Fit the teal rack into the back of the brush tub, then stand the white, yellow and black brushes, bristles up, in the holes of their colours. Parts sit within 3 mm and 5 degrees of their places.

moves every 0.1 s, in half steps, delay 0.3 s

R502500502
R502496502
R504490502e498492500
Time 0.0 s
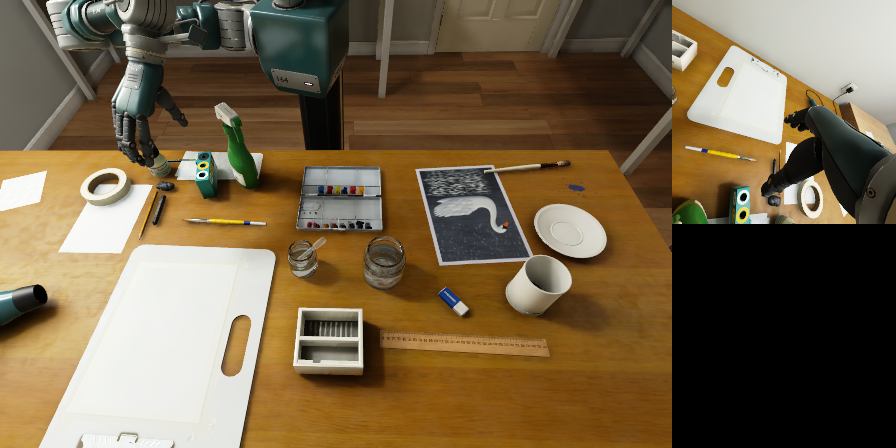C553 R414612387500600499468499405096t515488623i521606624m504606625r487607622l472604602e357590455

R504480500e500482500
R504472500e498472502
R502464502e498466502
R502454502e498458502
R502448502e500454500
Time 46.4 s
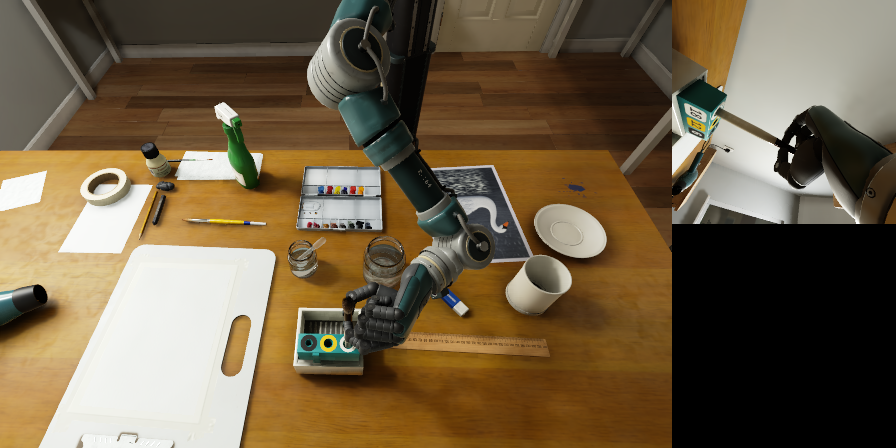C553 R497624302400505499501494400000t518535606i519555607m506545563r489543556l478542551e502571376

Rt500497500i500501499
R504498502t500493500i499507500m500499502r500499502l500499501
R508498504t500491501i499511500m500499506r500499504l501498503
R514496503t500495500i499508500m500498507l500499503
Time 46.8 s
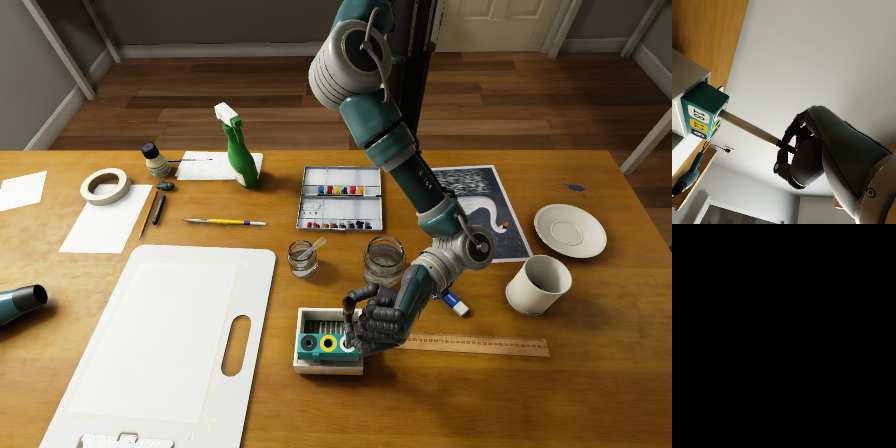C553 R497625302400505499501494400003t517533606i519557607m506545563r489543556l478542551e503572377

R520494503t500500499m500500506r500499506l501499505
R526492503t500502500m500500505
R528492505t500502500i500500501r500499505l501499504
R524494505m500500502r500500502
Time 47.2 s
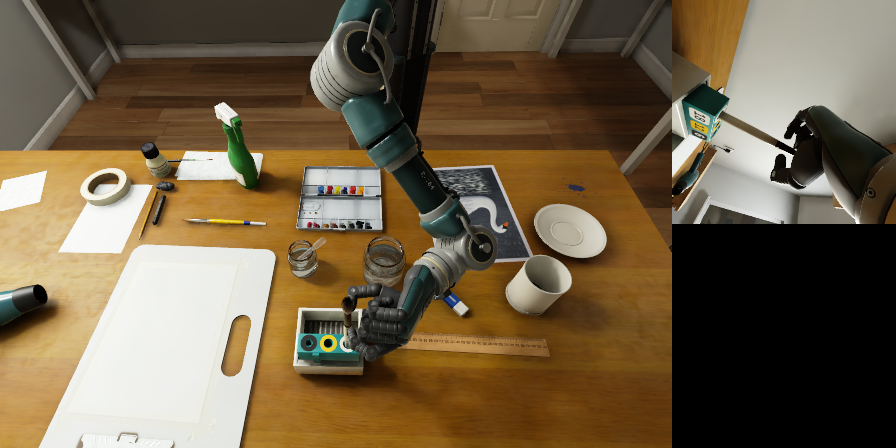C553 R499625302400505499501494400015t517525607i518567607m506543569r490541560l478540554e504572376

R518498503r500500502
R510498503l500500501
Rm500500501
hold
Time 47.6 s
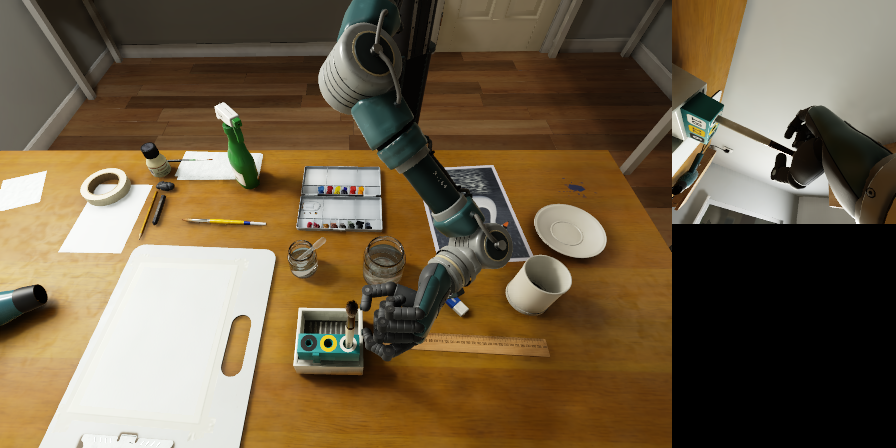C553 R505624302400505499501494400013t517527606i518567608m506543573r490540565l479539559e507573375

R500498502
hold
hold
hold
R511494511500492498500
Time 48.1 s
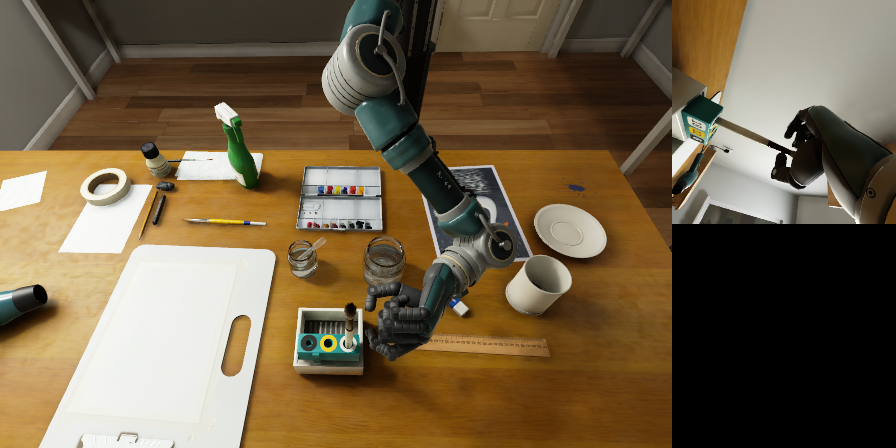C553 R505624302400505499501494400013t517527606i518567608m506543574r490540566l478539560e507573375

R519488519502482496500
R515484527504474494500
R508482534504468494500
R498480540504466496500
R490480543504466498500
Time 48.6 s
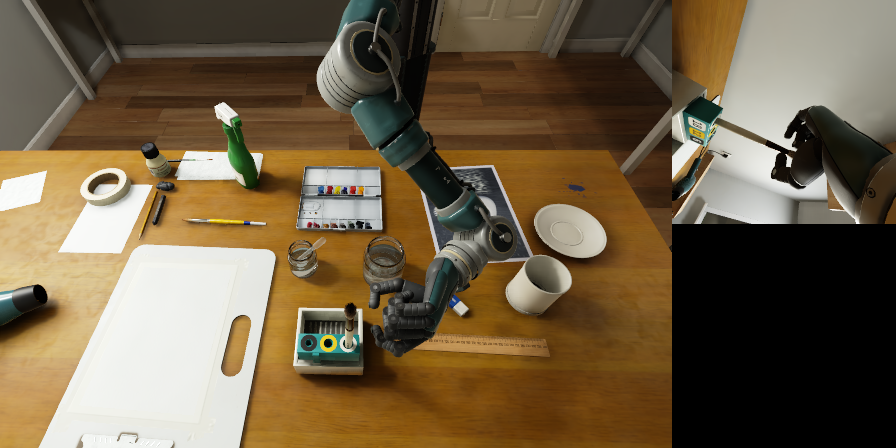C553 R508623304401507490510495401013t517527606i518567608m506543574r490540566l478539560e501570376

R480482545502466498500
R470484546500464500500e422462540
R458488544498464502500
R448490539496466502500
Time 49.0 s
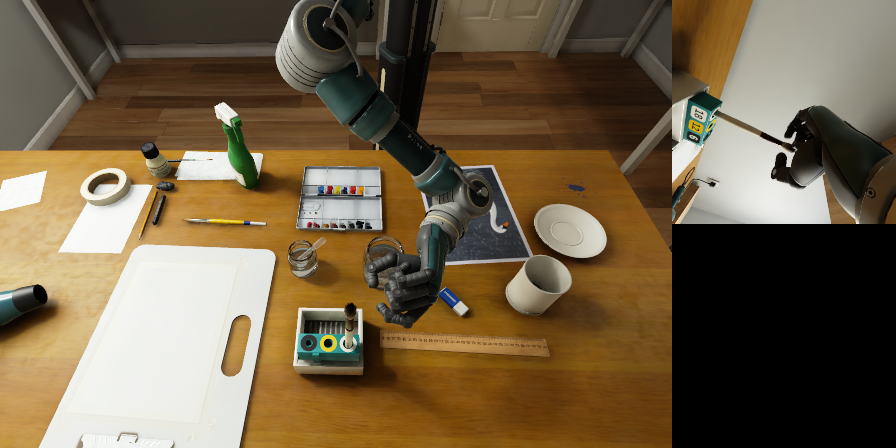C553 R507619311407511466534496406013t517527606i518567608m506543574r490540566l478539560e484563383

R441496529496470502500
R441500517494474502500
R450506505494480502500
R462508500496486502500
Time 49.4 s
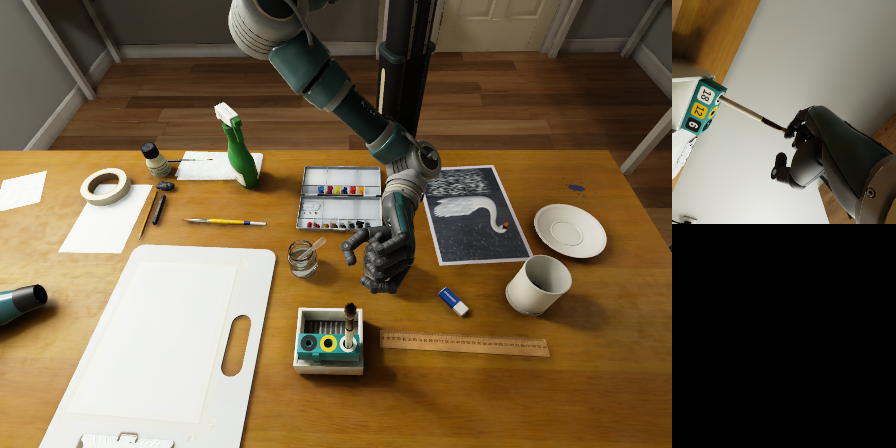C553 R499617318418509443556495418013t517527606i518567608m506543574r490540566l478539560e468556394

R482504499498492502500
hold
hold
hold
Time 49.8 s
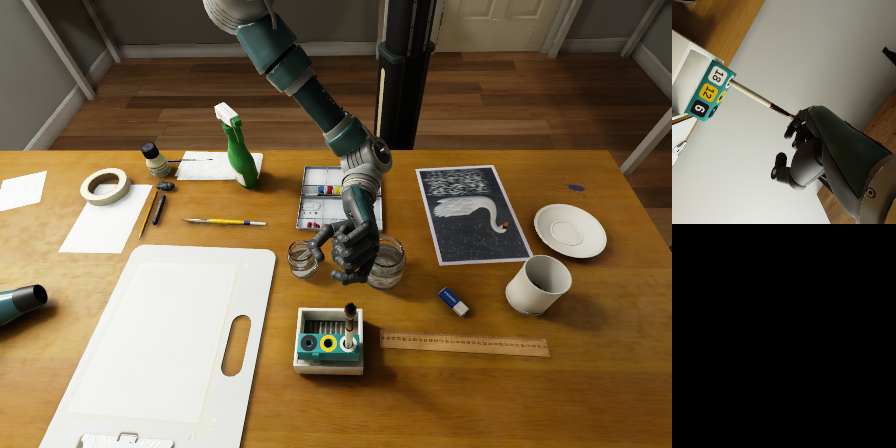C553 R489618318426505433567494426013t517527606i518567608m506543574r490540566l478539560e463553400

hold
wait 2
R528492503502510502500
R556486501504520502500
R577490484506530502500
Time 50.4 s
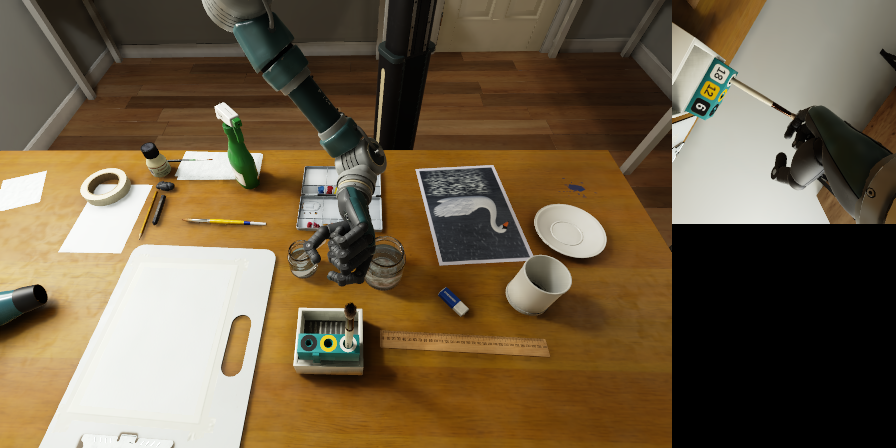C553 R489618318426505433567494426013t517527606i518567608m506543574r490540566l478539560e463553400

R576496468504538502500
R564504459502540502500e600534427
R548510457500540502500
R528512458498540500500
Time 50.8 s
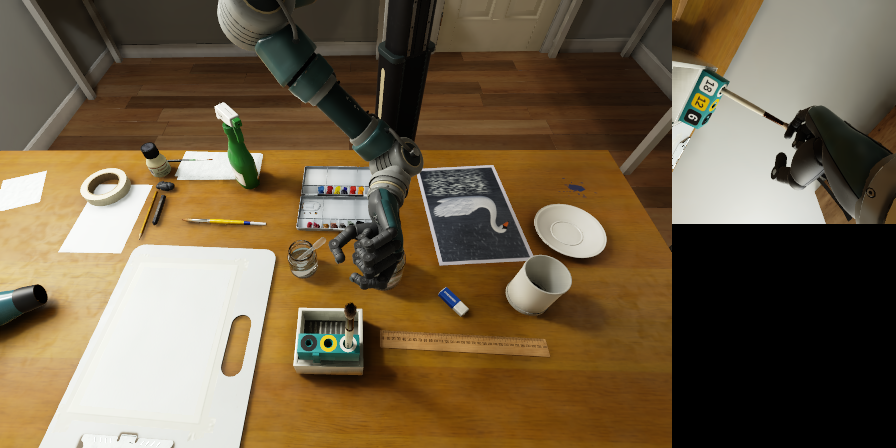C553 R502616315415506448552497414013t517527606i518567608m506543574r490540566l478539560e475559389

R514516463498540500500
R502518466496538500500
R494518470494536500500
R489516477494528500500
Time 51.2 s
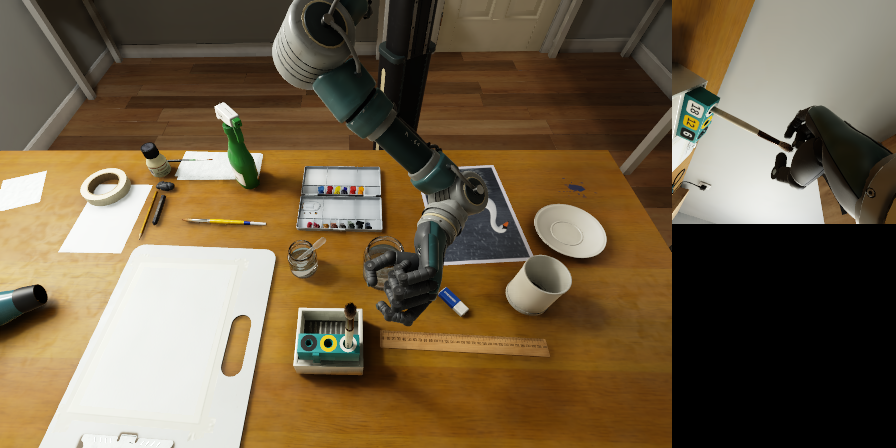C553 R508620306402506479521497402013t517527606i518567608m506543574r490540566l478539560e494566378

R483512483494520500500
R475506489498510500500
R470502496504504500500
R468498498506500500500
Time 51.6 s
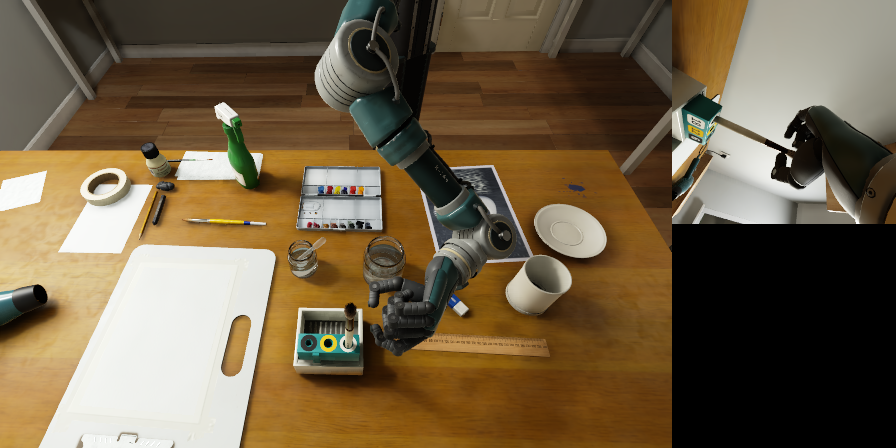C553 R506623302400505497503494400013t517527606i518567608m506543574r490540566l478539560e506572375

R472498497506498500500
R482498499504498500500
R488498499504500500500
hold
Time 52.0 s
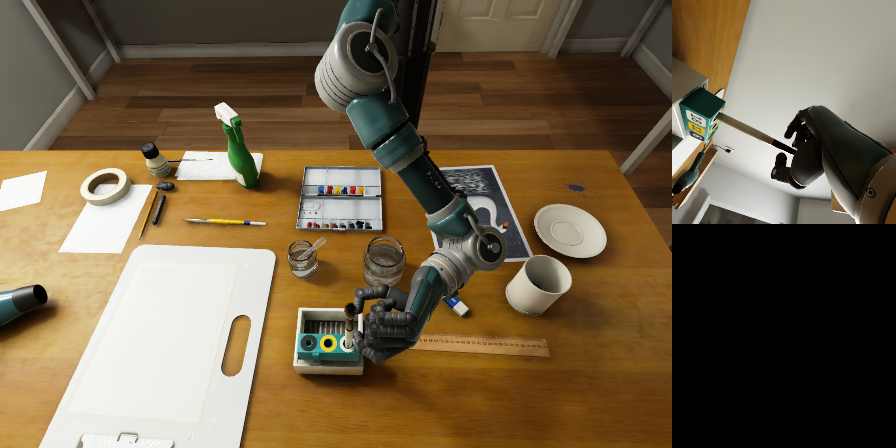C553 R499624301400505499501497400013t517527606i518567608m506543574r490540566l478539560e504572376

R498498502
hold
hold
Rt500505500i500495500
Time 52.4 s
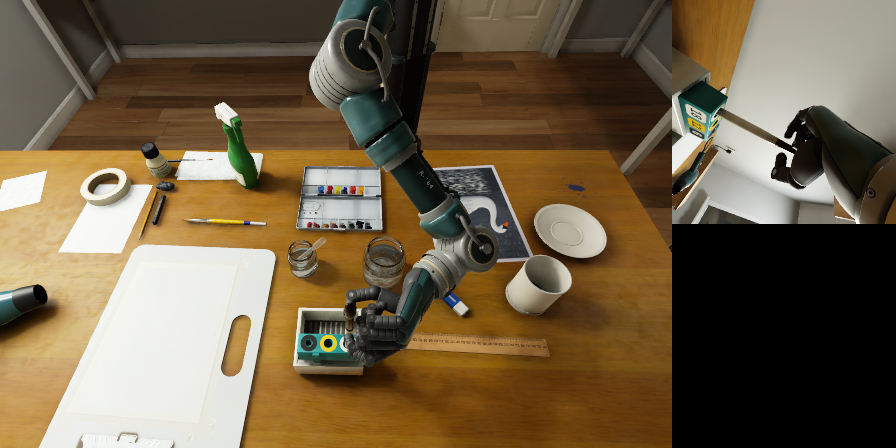C553 R498624300400505499501499400013t517527606i518567608m506543574r490540566l478539560e503571376

hold
Ri500495500
Ri501495500
Rt500501500i501494500
Rt500502500i501494500
Rt500503500i500494500
